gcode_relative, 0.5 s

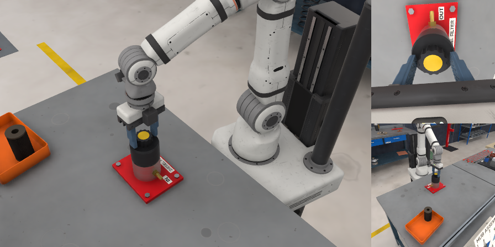R 423 -16 150, 1 -1 -100, -97 -26 0, 56. Base. Camera 641 642 846, -33 -65 -69, -89 46 0

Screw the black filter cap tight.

G91 G1 X-0.1 Y0.4 Z0.1 A-0.1 B0.4 C51.6 S56.1
